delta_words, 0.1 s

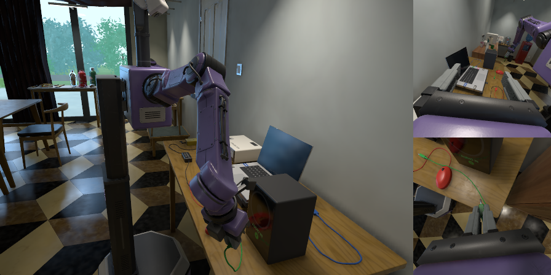R 78 422 476, 27 90 33, 76 1 -65, 11. L 10 207 1360, 48 8 -87, -88 3 -48, 94. Base. Camera 585, 1 31 95, 100 -3 0

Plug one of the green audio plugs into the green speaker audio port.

R right 18 down 5 near 17 tipaway 3 cw 11 tipright 3 close 11 L right 0 tipaway 0 B500500500
